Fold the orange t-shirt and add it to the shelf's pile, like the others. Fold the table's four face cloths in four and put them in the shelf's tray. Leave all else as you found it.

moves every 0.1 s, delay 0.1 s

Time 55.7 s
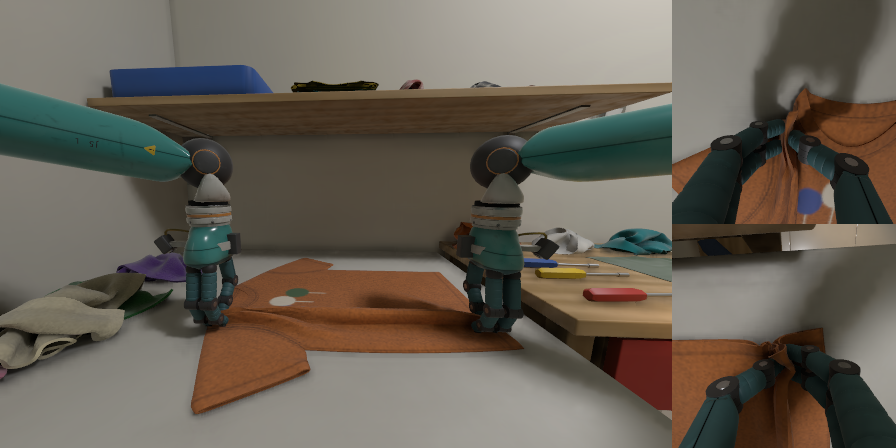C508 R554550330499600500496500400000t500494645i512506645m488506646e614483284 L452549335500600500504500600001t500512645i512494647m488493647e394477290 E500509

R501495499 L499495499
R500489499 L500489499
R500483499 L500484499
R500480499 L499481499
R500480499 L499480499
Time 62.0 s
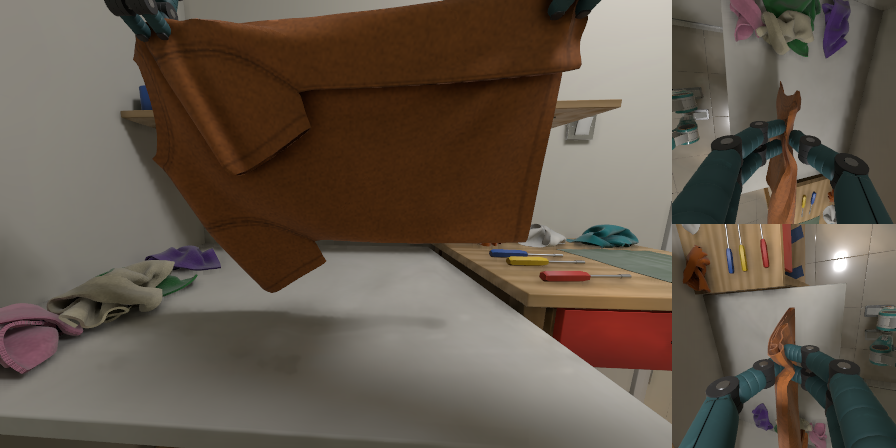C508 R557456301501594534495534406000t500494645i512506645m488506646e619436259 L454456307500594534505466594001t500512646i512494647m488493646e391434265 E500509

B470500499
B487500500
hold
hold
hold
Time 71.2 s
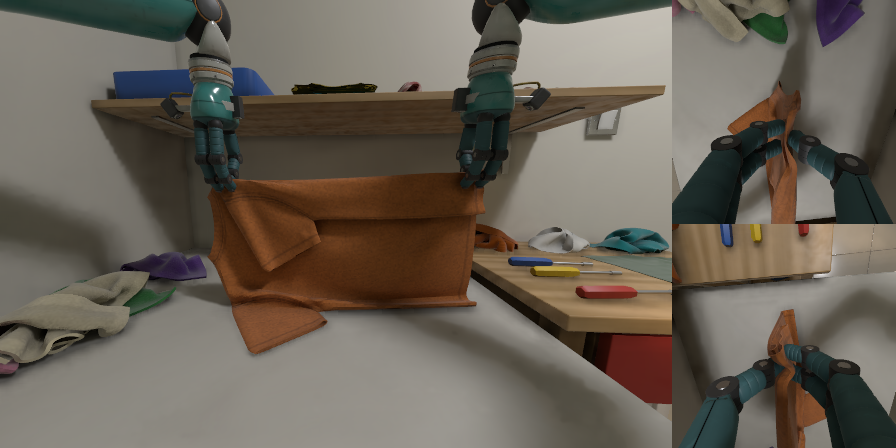C508 R554496342500599514494514401000t500494645i512506645m488506646e608454282 L452496349500599514506486599001t500512645i512494647m488493646e398452291 E500509

R500510498 L500510499
R500512498 L500512498
R501514498 L499515497
R500515498 L500515497
R500516497 L500515497
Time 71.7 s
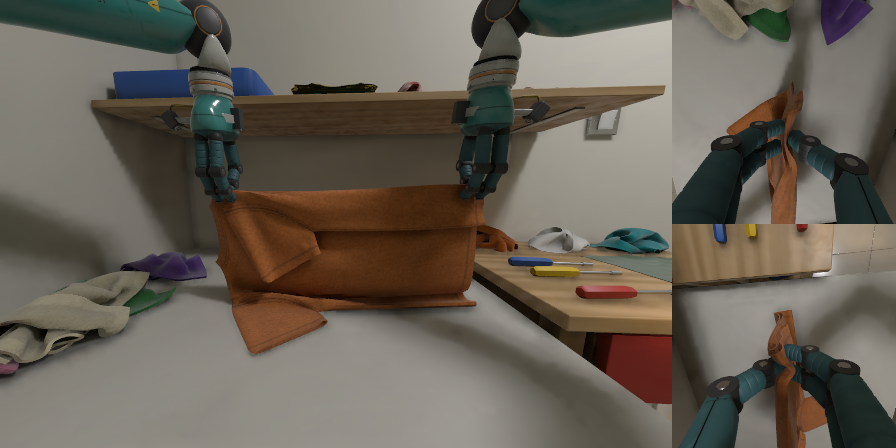C508 R554503341500599514494514401000t500494645i512506645m488506646e609457282 L452503348500599514506486599001t500512645i512494647m488493646e397455290 E500509

R501515497 L500515498
R500514498 L500515498
R500515498 L500516497
R500516497 L500516497
R500515497 L500515498
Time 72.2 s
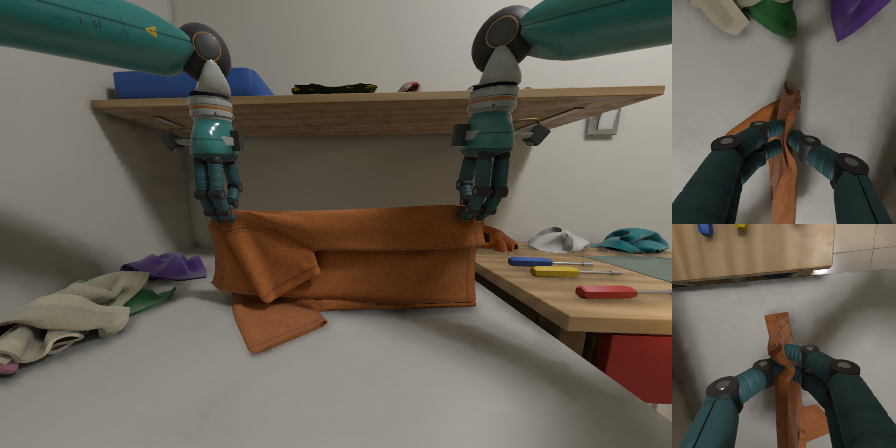C508 R554511340500599514494514401000t500494645i512506645m488506646e611460281 L452511347500599514506486599001t500512645i512494647m488493646e395459290 E500509

R500514498 L500514498
R500513498 L500512497
R500511498 L500510498
R501507499 L500508499
L500504499
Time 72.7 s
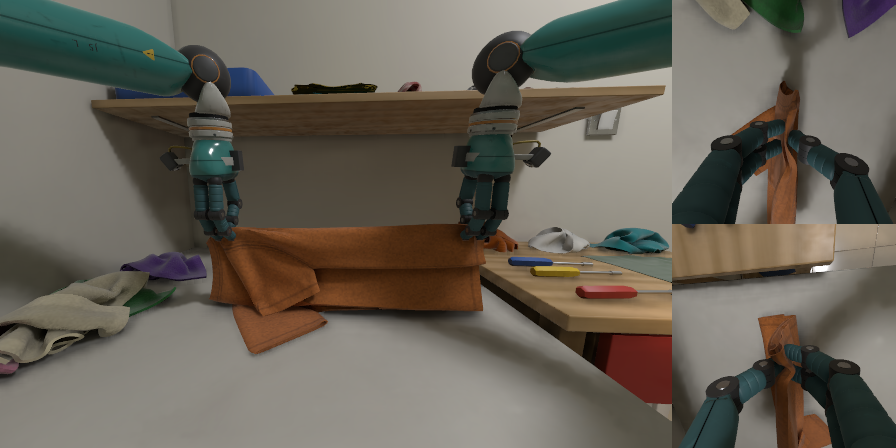C508 R554518339500599514494514401000t500494645i512506645m488506646e612463281 L452518346500599514506486599001t500512645i512494647m488493646e394462290 E500509

R500501500
hold
hold
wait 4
B505500500
B518500500
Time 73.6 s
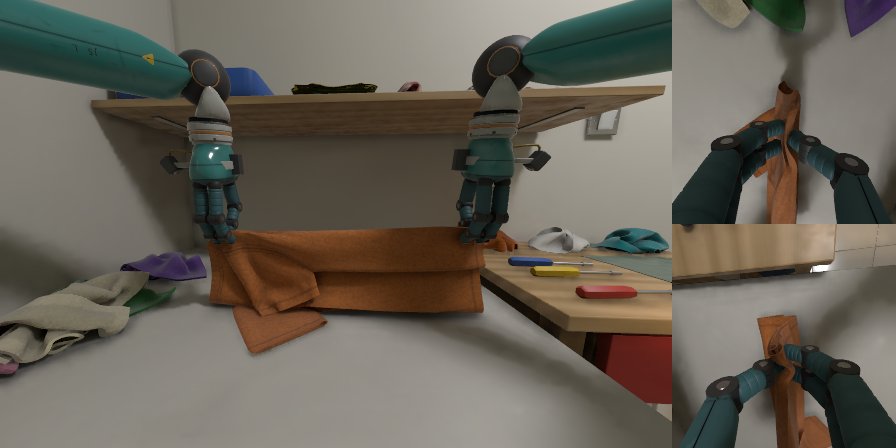C508 R554518339499599514494514401000t500494645i512506645m488506646e612463282 L452518346500599514506486599001t500512645i512494647m488493646e394462291 E500509

B532500500
B540500500
B536500500
B522500500
hold
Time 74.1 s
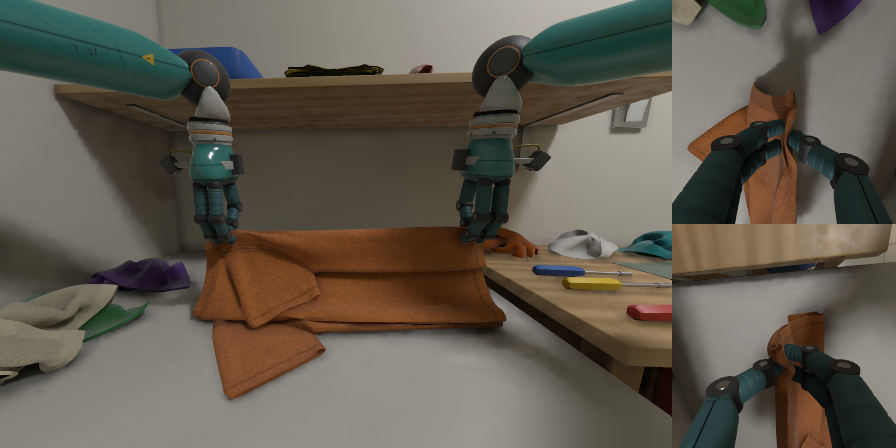C509 R555518341499599514494513401000t500494645i512506645m488506646e612462282 L452518347500599513506487599001t500512645i512494647m488493646e395460290 E500509

hold
hold
hold
hold
hold
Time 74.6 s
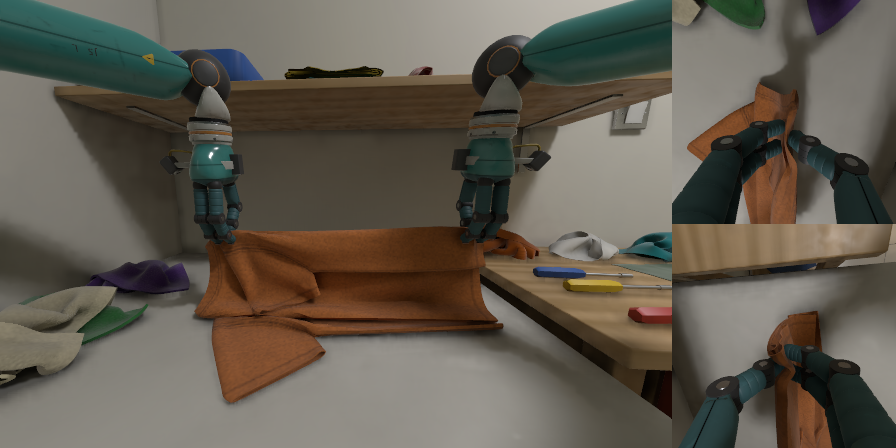C509 R555518339499599514494514401000t500494645i512506645m488506646e612462282 L452518345500599514506486599001t500512645i512494647m488493646e395461289 E500509

hold
L500500500
hold
hold
hold
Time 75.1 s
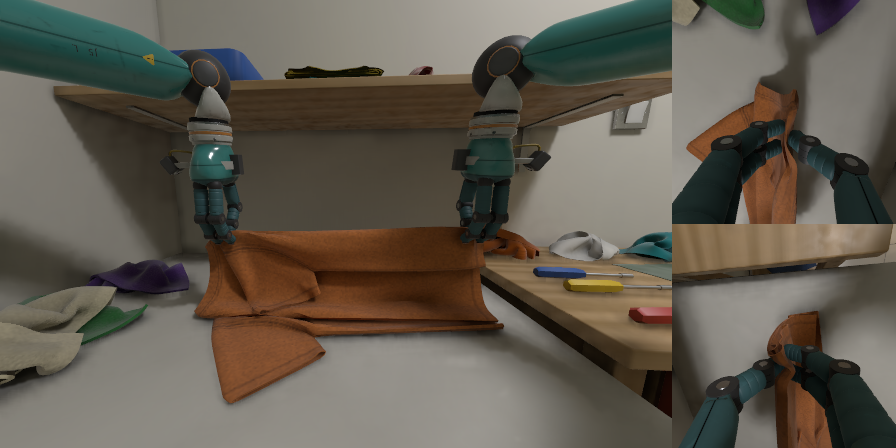C509 R555518339499599514494514401000t500494645i512506645m488506646e612462281 L452518345500599514506486599001t500512645i512494647m488493646e395461289 E500509

hold
hold
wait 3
R500501504501500500500 L500500504501500500500
R500502509502500500500 L500501509502500500500
R501503513502500500500 L500503513502500500500
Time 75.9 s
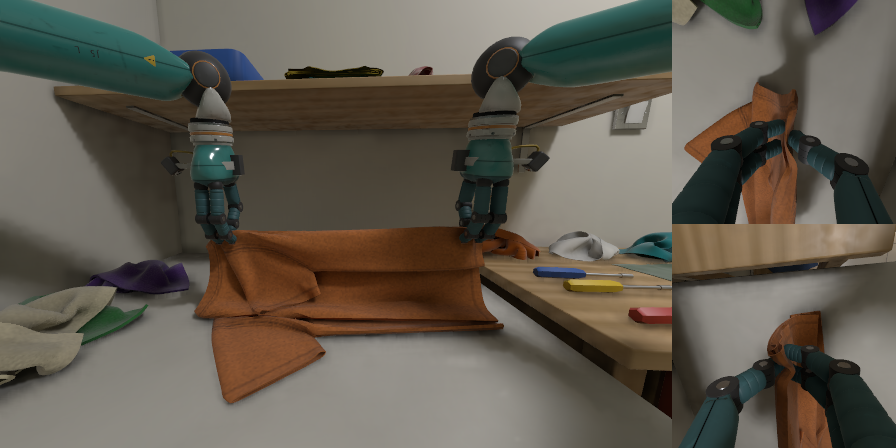C509 R555518341499599516494516401000t500494645i512506645m488506646e612462282 L452518347500599515506485599001t500512645i512494647m488493646e395461290 E500509

R501504516503500500500 L500505517503500500500
R500505519504500499500 L500505519504500500500
R500506520504500499500 L500506519505500500500
R501506520504500500500 L499507520505500500500
R501507519504500500500 L499508520504500500500
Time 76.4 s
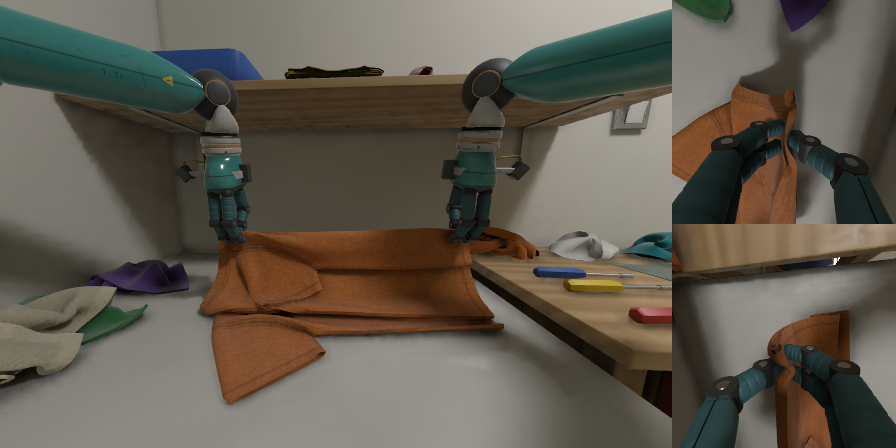C509 R555521351500598522494522403000t500494645i512506645m488506646e608465285 L452521357501598522506478597001t500512645i512494647m488493646e399464292 E500509

R501508519505500500500 L500508519504500500500
R501508518505500500500 L500508518505500500500
R501508518505500499500 L500509518505500501500
R500509517504500499500 L500509518504500500500
R500510517503500500500 L500510517504500500500
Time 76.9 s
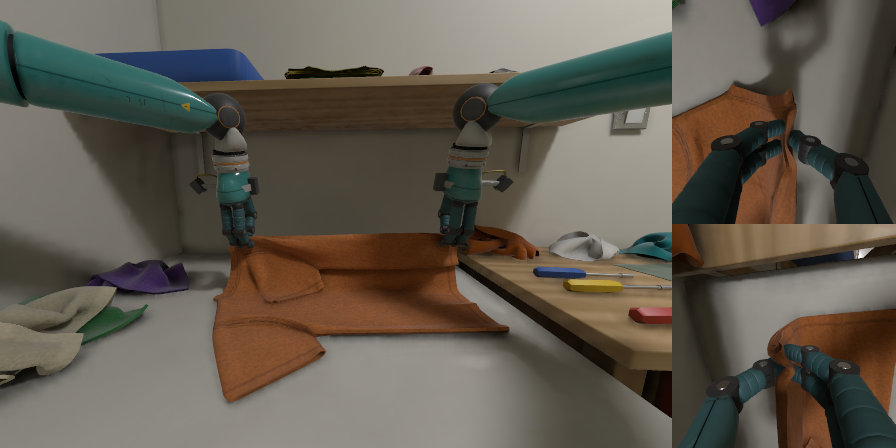C509 R555525361500596529495529405000t500494645i512506645m488506646e605468288 L453526368500596529506471596001t500512645i512494647m488493646e403467295 E500509

R501510517503501500500 L500510517
R500511516503500500500 L500511516503500500500
R501512516503500500500 L500512516
R501514515 L499514515502500500500
R501515515502500500500 L500514515503500500500
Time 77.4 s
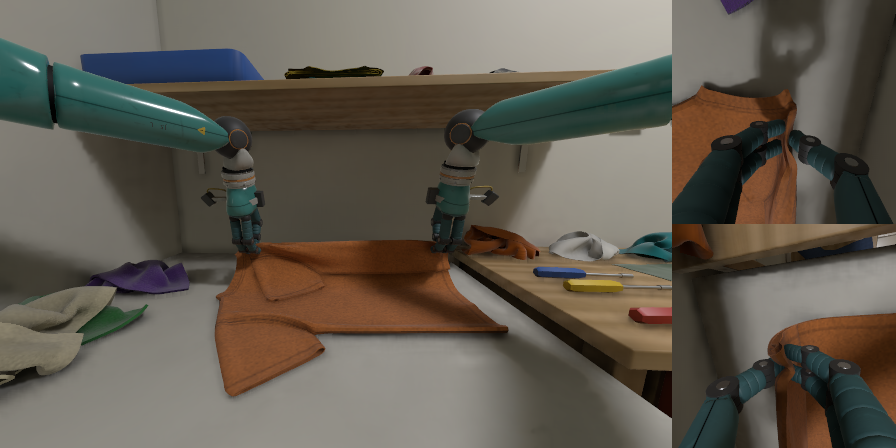C509 R555532370500594533494533406000t500494645i512506645m488506646e601473291 L453532377500594533506467594001t500512646i512494647m488493646e408471297 E500509

R500515515e491505504 L500515515
R500515514502500500500 L499516514502500500500
R500514513503500500500 L500515513502500500500
R501515511 L500515512502500500500
R501511509 L500512509502500500500
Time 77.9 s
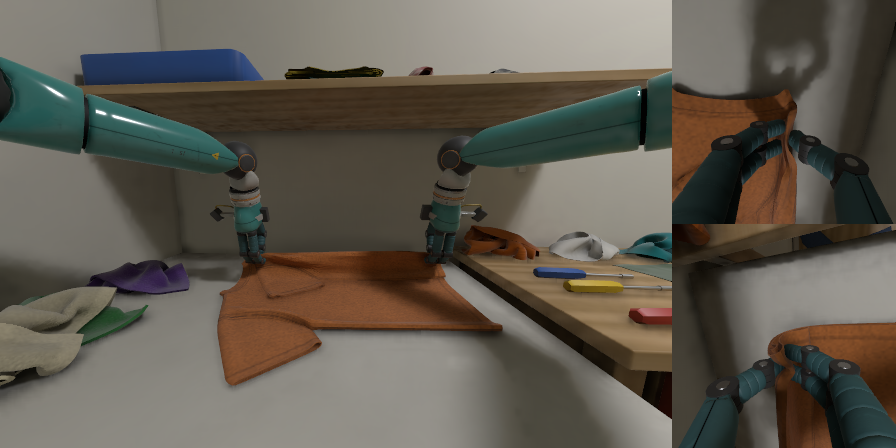C509 R555540378500593537494537407000t500494645i512506645m488506646e596477293 L453541384501593536506464593001t500512646i512494647m488493646e414477299 E500509

R500509506501500499500 L500509506
R500505503
L500501501
hold
hold
hold
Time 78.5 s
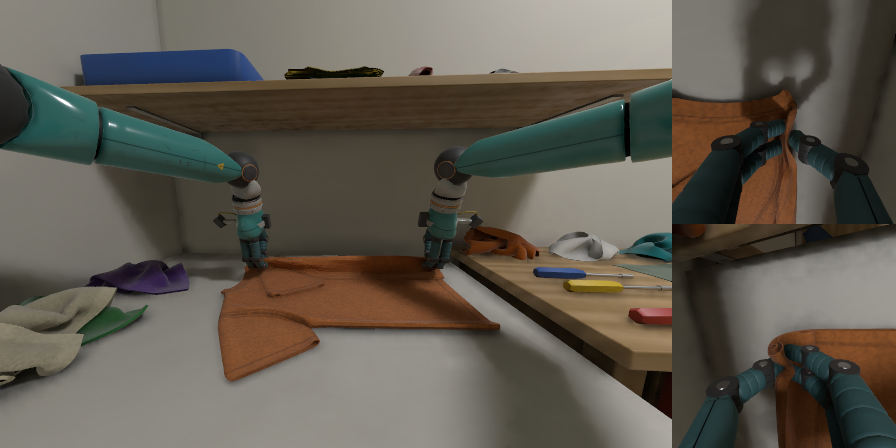C509 R555543380501593537494537407000t500494645i512506645m488506646e594478294 L453543386501593537506463593001t500512646i512494647m488493646e416478300 E500509

hold
R500501502 L500501502
R500502505499500501500 L500502504499500500500
R500503506498500501500 L500503505498500500500
R500503505498500500500 L499502505
L500502503
hold
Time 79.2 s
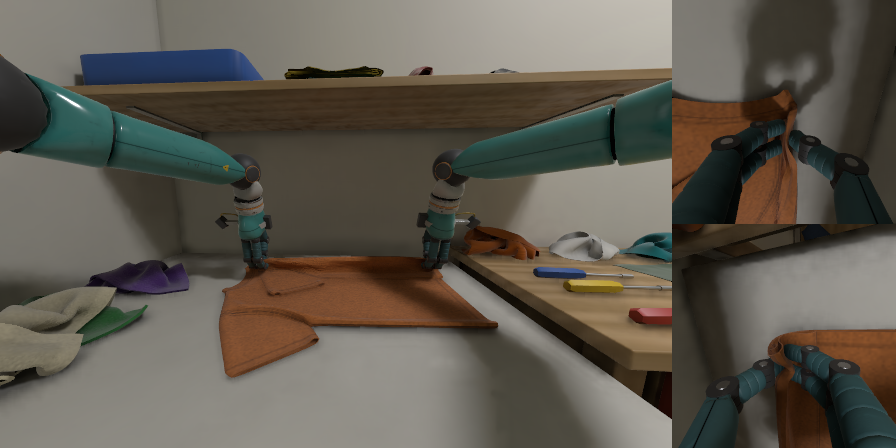C509 R555544382500594535494535406000t500494645i512506645m488506646e591479296 L453544388501594535506465593001t500512646i512494647m488493646e420479301 E500509

L500500500500500501500
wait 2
Rt500530479i500477487m500476486 Lt500467479i500527484m500524486
Rt500519487i500488493m500486492 Lt500478487i500516491m500514492
Rt500495498i500507500m500507499 Lt500500497i500494498m500494499
Rt500478501i500522502m500522501 Lt500516500i500478500m500479501
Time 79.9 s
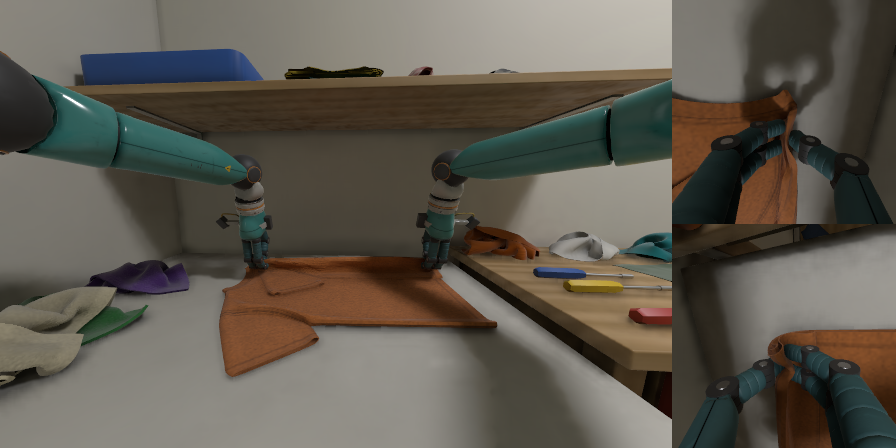C509 R555544382500594535494535407000t500493644i512506645m488506646e591479296 L453544388500594535506465593002t500512645i512494647m488493646e421479301 E500509

Rt500474501i500525502m500525501 Lt500520501i500476500m500477501
Rt500477502m500521501 Lt500520501i500478500m500480500
Rt500490500i500509500m500509500 Lt500509501i500490500m500491500
Rt500498500i500502500m500502500 Lt500502500i500498500m500498500
Rt500501500
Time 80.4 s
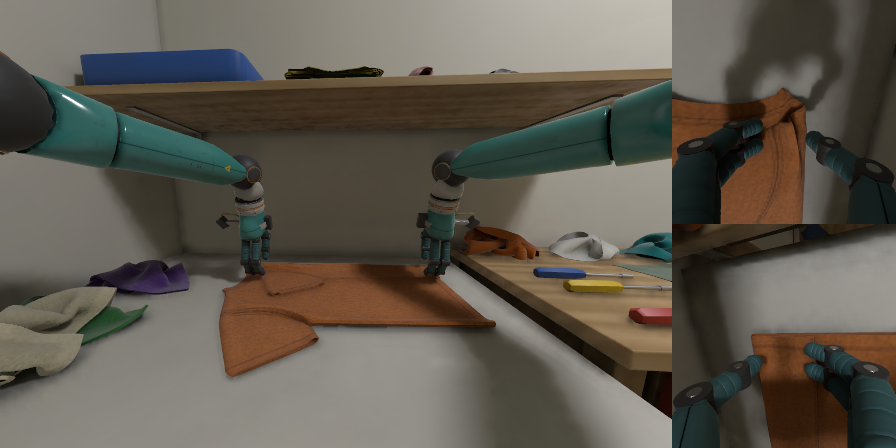C509 R555544382500594535494535407045t500468645i512530647m488530646e591479296 L453544388500594535506465593044t500532646i512470646m488470647e420479301 E500509

hold
Rt500501500 Lt500499500
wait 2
R500494500 L500494500
R500487500 L500487500501500499500
R500480500502501500500 L500480499502500499500
R500477499503501500500 L500477498502499500500
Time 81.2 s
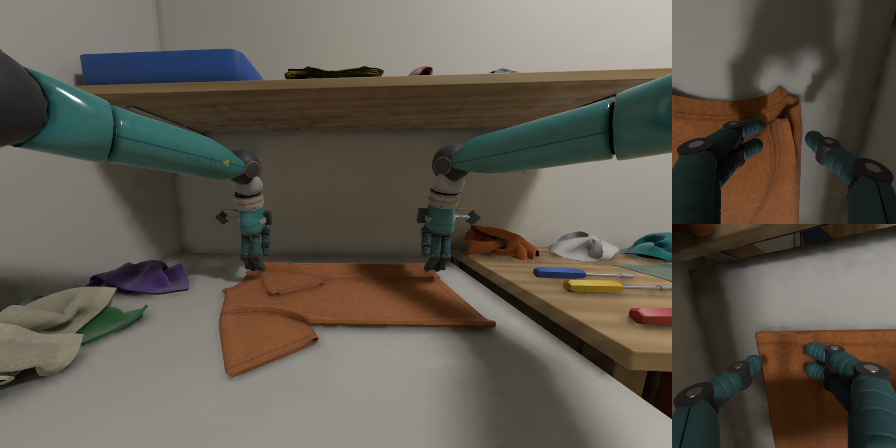C509 R555539382500593536494536407044t500469645i512530647m488530646e592477295 L453539388501593536506464593043t500531646i512470646m488470647e418477300 E500509

R500475498503500500500 L501476497503500500500
R500478497503500500500 L500478496503500500500
R500483496500500500500 L499483495500500500500
R500487495498500501500 L500486494498500500500
R500489494497500501500 L500489493497500500500
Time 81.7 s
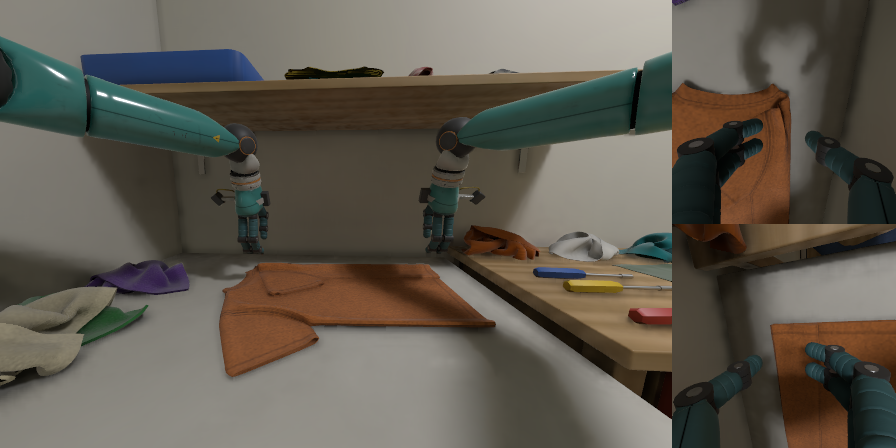C509 R555529380500592538493538408044t500469645i512530647m488530646e595472294 L453529386500592538506462592043t500531646i512470646m488470647e414471299 E500509

R501490491496500500500 L500490490496500500500
R501491489496500500500 L500491487495500500500
R500491487496500500500 L500491485496500500500
R500491484496500500500 L500491482496500500500
R501492482495500500500e509490494 L499492479496500500500
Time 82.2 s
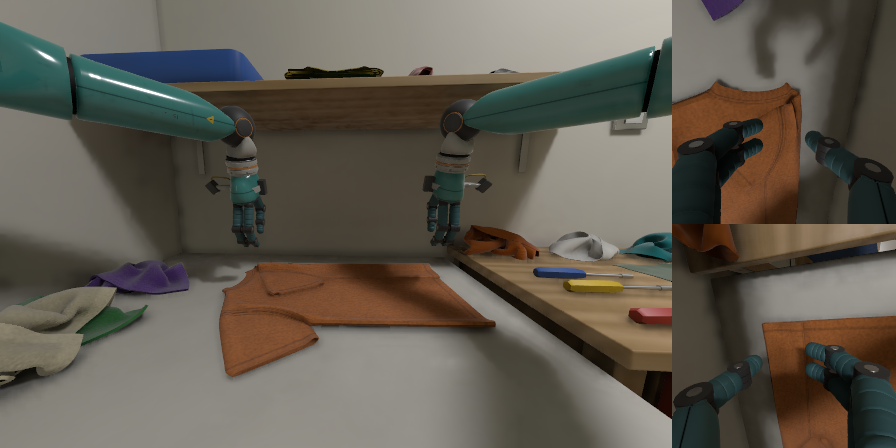C509 R556523373500595532493532405044t500469645i512530647m488530646e598469292 L453523378500595531506469595043t500531646i512470646m488470647e410468298 E500509

R502493479495500500500 L499493477496500500500
R502493477496500500500 L500493475495500500500e486490492
R501494475496500500500 L500493473495500500500
R501495474496500500500 L499495471496500500500
R502496472495500500500 L499496469496500500500
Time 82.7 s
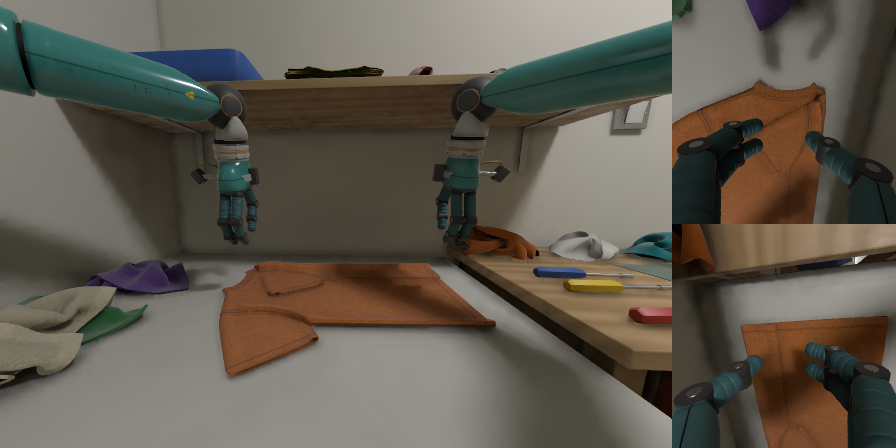C509 R557520360500597524494524403044t500469645i512530647m488530646e605465288 L452520363500597524506476597043t500531646i512470646m488470647e402463294 E500509

R502496470495500501500 L499496467495500499500
R502497468496500501500 L499496465495500499500
R502498467496500500500 L499497464495500500500
R502498467496500500500 L499498463496500500500
R502498469496500500500 L499499466496500500500
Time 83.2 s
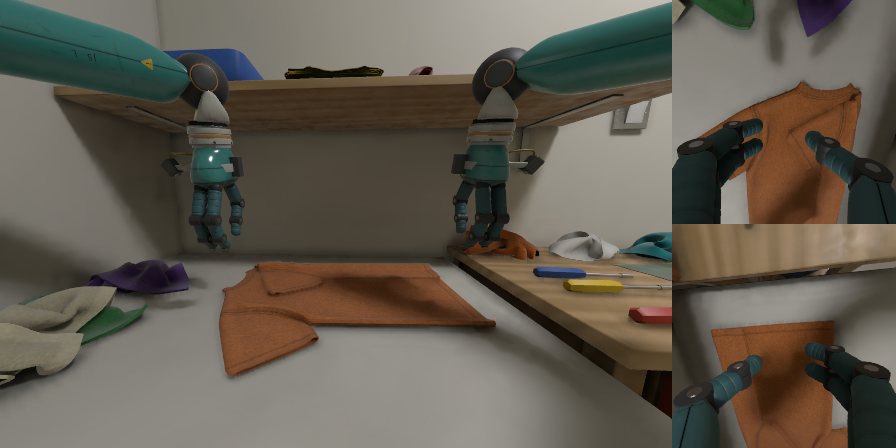C509 R558518342500599517493517402044t500469645i512530647m488530646e613463281 L451518344500598517506483598043t500531646i512470646m488470647e392461288 E500509

R502500475496500500500 L499499472
R501501482e507494492 L500500480497500500500
R501500490 L500500489
hold
R500501500499500500500
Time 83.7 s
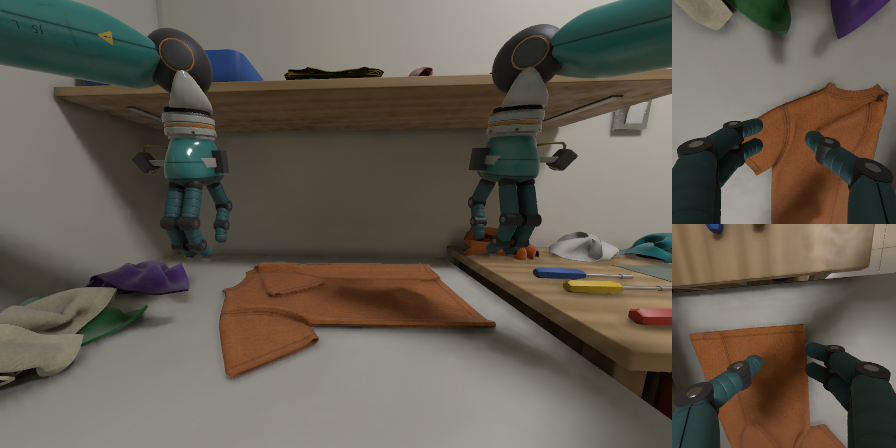C509 R559518333500599514493514401044t500469645i512530647m488530646e617461277 L451518334500599513506487599043t500531646i512470646m488470647e389460285 E500509

hold
R499500500t500504500i500496500m500496500 L501500500t500496500i500503500m500504500
R499501500t500507499i500494499m500495499 L504501496t500493498i500505499m500505499
R498502500499500500500t500503500i500497500m500497500 L508503491499500500500t500497500i500503500m500503500
R498505500498499500500t500508498i500494499m500494499 L512506487498500500500t500493498i500505499m500505499
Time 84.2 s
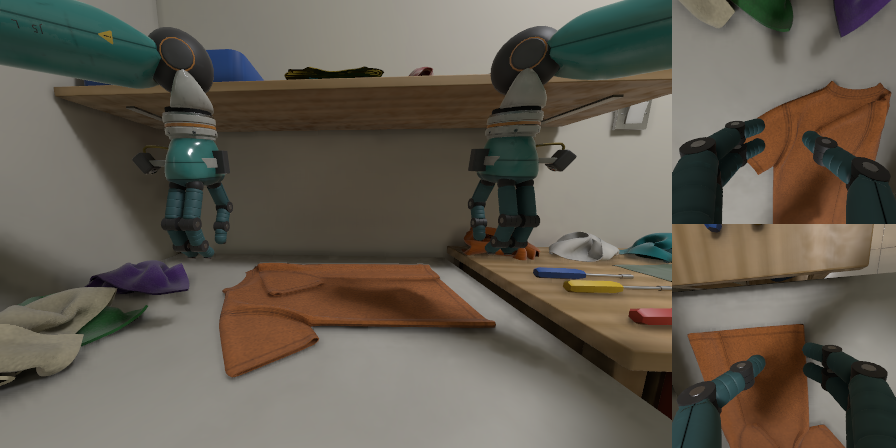C509 R558518333500599513493513401035t500474645i512526646m488526646e616462278 L453518332500599513506487599034t500526645i512474646m488474646e389461285 E500509

R498507500497499500500t500499500i500501500m500500501 L515508484498500500500t500501501i500500501m500500501
R498509501497499500500i500501500 L516509482497499500500m500499500
R497511501497499500500 L516511481497499500500
R497512500497499500500t500498501m500501500 L515512482497499500500m500499500
R497513500 L514513484497500500500t500501500
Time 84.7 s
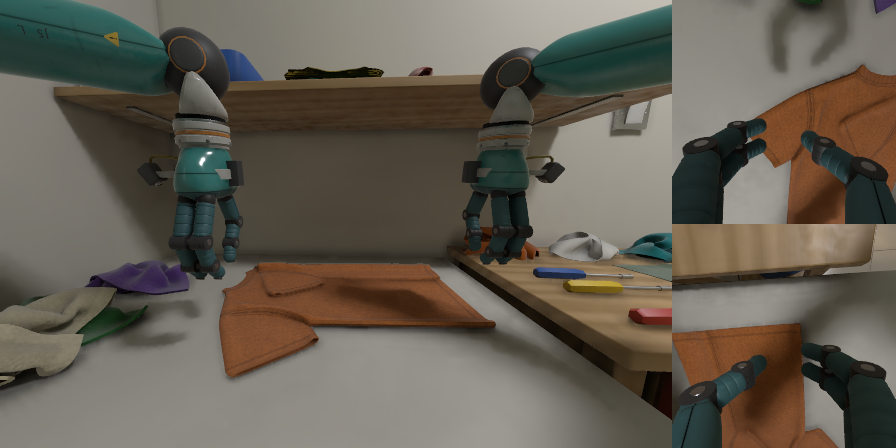C509 R557524333500600507495507400035t500473645i512526646m488526647e614464280 L461524323500600508504492600035t500526646i512474647m488474646e393463288 E500509

R497514500498499500500 L513514486497500500500
R497515500497499499500 L512514487497499500500e508504506
R498516501497499499500 L510515489497499500500
R498516501497499500500 L509516491497500500500
R498516500497500500500 L507517492497500500500
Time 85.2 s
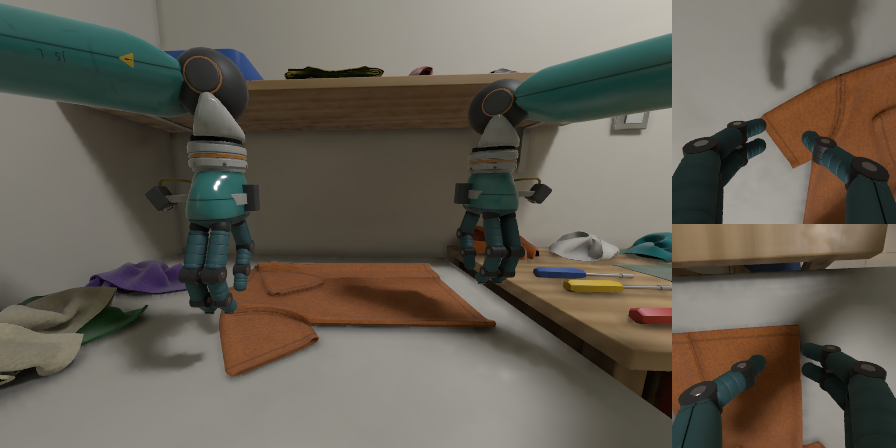C509 R555532334500600502497502400036t500473646i512526646m488526647e612468283 L467532316500600502504498600036t500527645i512474647m488474647e397467291 E500509

R499518500498500500500 L505517494498499500500
R499520500 L504518495
R499521500 L504519496
R499522500500500500500 L503520496499500500500
R499521501 L502520497
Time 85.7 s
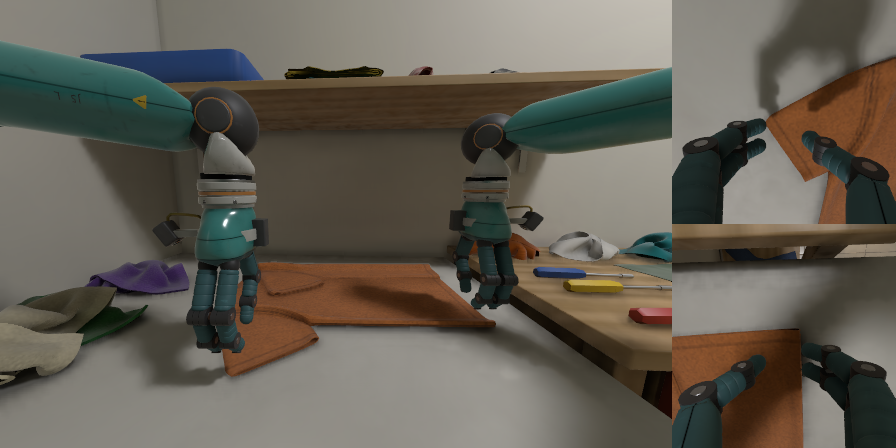C509 R555543333500600500497500400036t500473646i512526646m488526647e610474284 L470542313500600500503500600036t500527645i512474647m488474647e399473292 E500509

R499517501 L501516499
R499513500e499502501 L500511500
R500507499 L500506500
hold
hold
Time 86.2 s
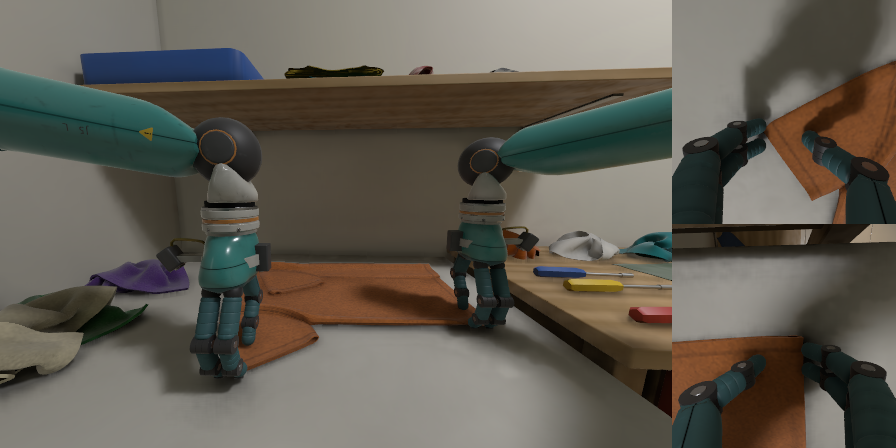C509 R554548333500600500497500400036t500473646i512526646m488526647e610476284 L470547313500600500503500600036t500527645i512474647m488474647e399476293 E500509

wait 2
R500501500 L500501500
R500502500 L500502500
R500503500 L500503500
R500503500 L500503500
R500503500 L500503499
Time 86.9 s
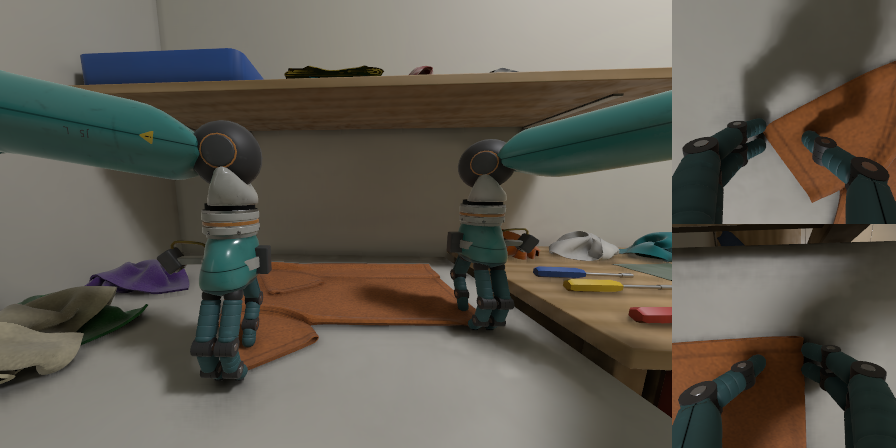C509 R554549333500600500497500400036t500473646i512526646m488526647e610476284 L470548313500600500503500600036t500527645i512474647m488474647e399476293 E500509

R500503500 L500504499
R500503500
hold
R500503500
hold
Rt500504500i500496500m500496500 Lt500497501i500505500m500504500
Rm500495500 L500503500t500496501i500506500m500505500
Rt500505500i500496500 L500502500t500496500m500505500
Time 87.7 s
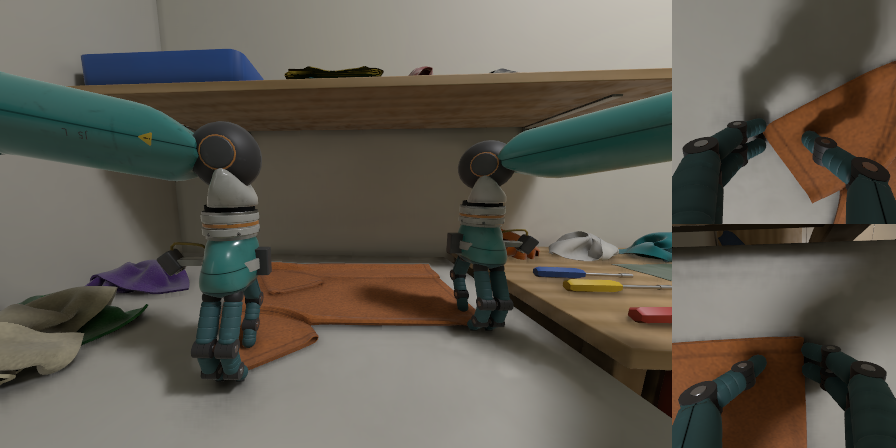C509 R554549334500600501497501400033t500474645i512524646m488525646e610476285 L470548313500600501503499600033t500526645i512476647m488475647e399476293 E500509

Rt500504500i500496500m500495500 Lt500495500i500506500m500505500
Rt500504500i500496500m500495500 Lt500495500i500506500m500505500
Rt500504500i500496500m500495500 Lt500495500i500506500m500505500
Rt500504500i500496500m500495500 Lt500495500i500506499m500505500
Rt500504500i500496500m500495500 Lt500495500i500506499m500505500
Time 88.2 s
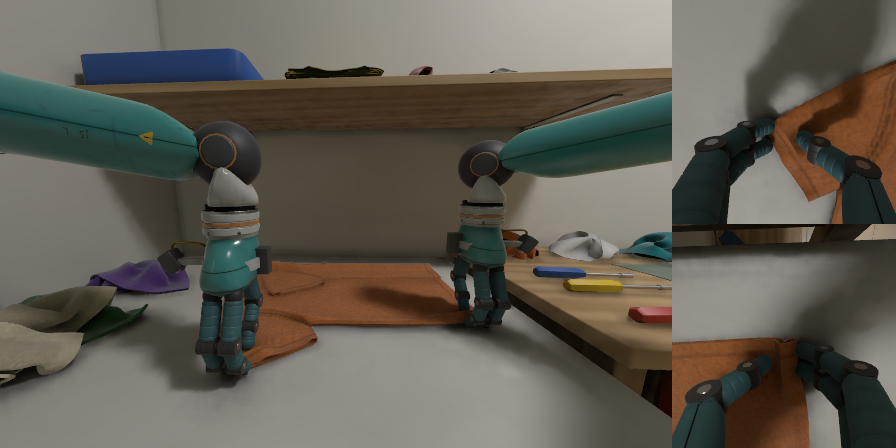C509 R554549334500600501497501400021t500480645i512519646m488518646e610476284 L470548313500600501503499600019t500520645i512484647m488482647e399476293 E500509

Ri500496500m500495500 Lt500496500i500506500m500505500
Rt500504500i500496500m500495500 L500503499t500496500i500505500m500505500
Ri500496500m500495500 Lt500496500i500505500m500505500
Rt500503501i500496500m500495500 Lt500496501i500505500m500505500
R500504499t500503501i500496500m500495500 Lt500496501i500505500m500505500
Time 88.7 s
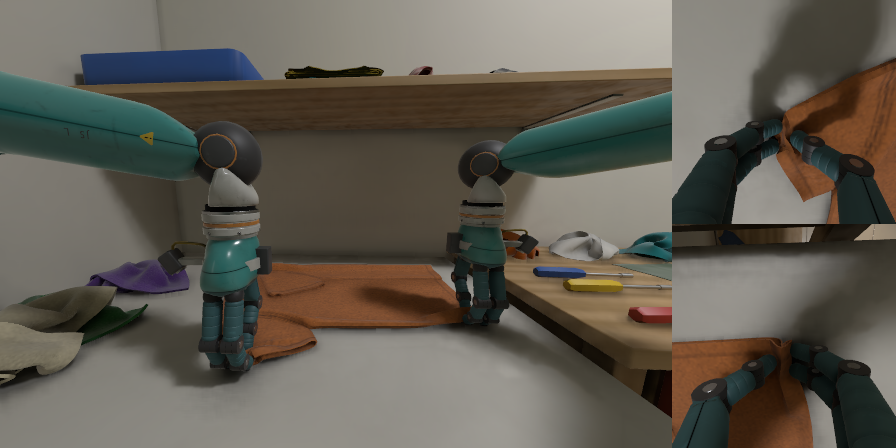C509 R554549334500600501497501400010t500485645i512513646m488511647e610476284 L470548313500600500503500600006t500514645i512492647m488489647e399476293 E500509

Rt500503501i500496500m500495500 Lt500496501i500505500m500505500
Rt500504500i500496500m500495500 Lt500495500i500506500m500506500
R501503499t500504500i500496500m500495500 Lt500495500m500506500
Rt500499500i500495500m500494499 L499503499t500499500m500506500
Rt500499500i500495500m500494499 Lt500492497i500507497m500507497
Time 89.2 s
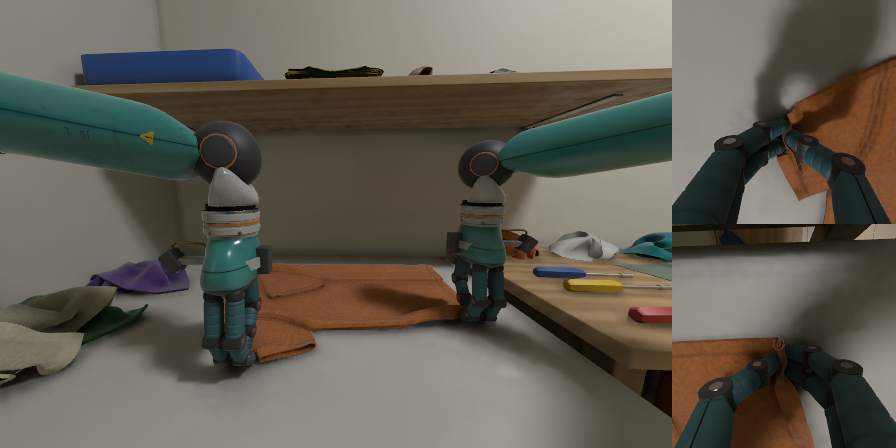C509 R554549334500600501497501400002t500488645i512508647m488506647e610476285 L470548313500600501503499600000t500510646i512496648m488495648e399476293 E500509

Ri500495500 L499503499t500479489i500518491m500517491
Ri500494500 Lt500468480i500526484m500525484
Ri500499499m500497499 L500502499t500466477i500528482m500526483
R500503500t500513494i500490494m500488494 L500502499i500527483
Rt500525487i500481489m500479488 L500503500m500525484
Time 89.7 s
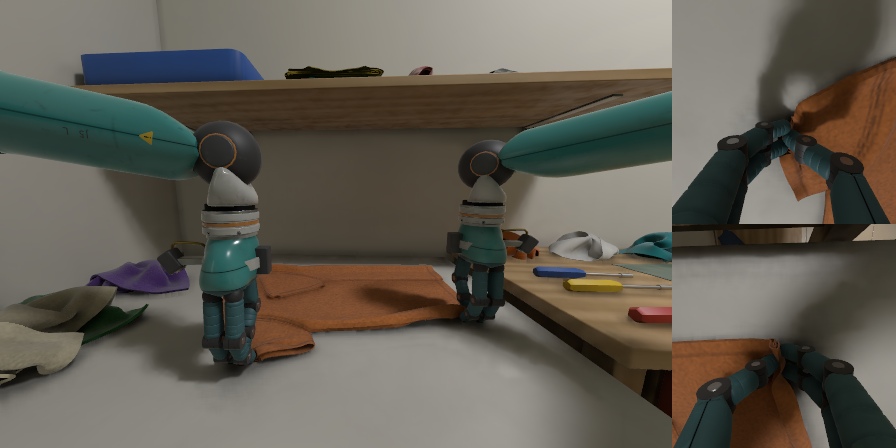C509 R554549334500600500497500400000t500487645i512504646m488504647e610476285 L470548313500600500503500600000t500508645i512499647m488498646e399476293 E500509

Rt500533480i500475485m500472483 Lt500468478
Rt500531481m500474484
hold
hold
R501503500
hold
R501503499 L500503499
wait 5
R501504499
hold
R501503499
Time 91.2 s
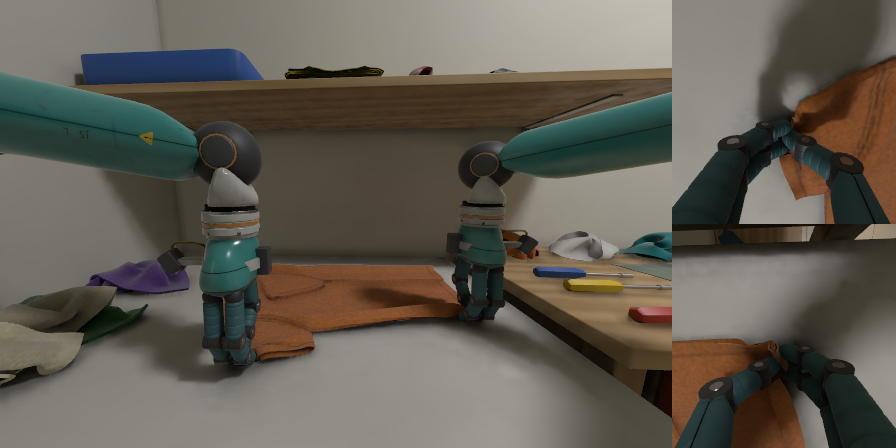C509 R554550334500600501497501400000t500490644i512502645m488502646e610476284 L470548313500600500503500600000t500508645i512499647m488498646e399476293 E500509

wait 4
R501500499 L500498500
R501497499 L500494500
R501494500499500500500 L500490500
R500492500 L500489500
R500492500 L500490500
R500493500 L500491500
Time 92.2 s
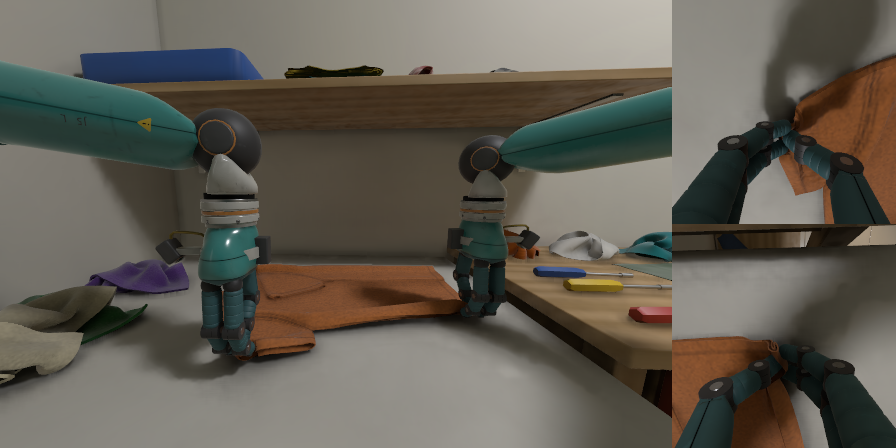C509 R554547333500600499497499400000t500490644i512502645m488502646e610475284 L470544313500600500503500600000t500508645i512499647m488498646e399474293 E500509

R500496500 L500494500
hold
hold
R500500500
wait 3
L500500500
hold
R500500497499500500500 L500500497
R500500493 L500500494499500500500
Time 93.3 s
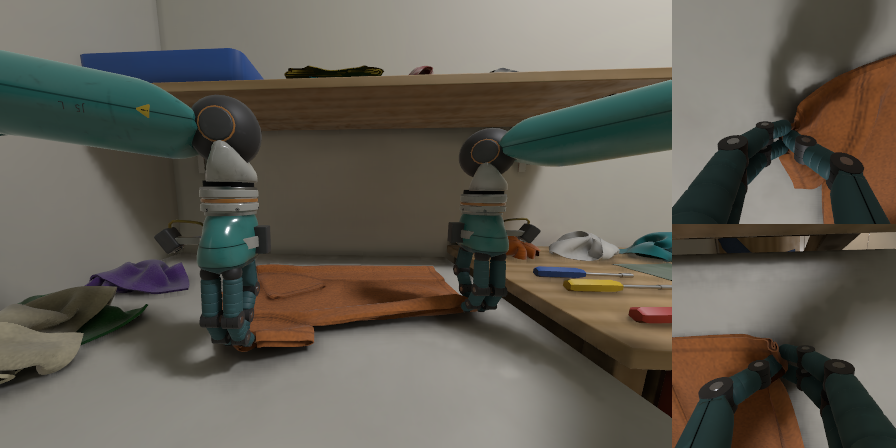C509 R554545333500600499497499400000t500490644i512502645m488502646e610474284 L470542313500600500503500600000t500508645i512499647m488498646e399473293 E500509

R500499489498500500500 L500500490497500500500
R500499486497500500500 L500499487497500500500
R500499484496500500500 L500499484497500500500
R500499482496500500500 L500499483496500500500
R500499482496500500500 L500499483495500500500
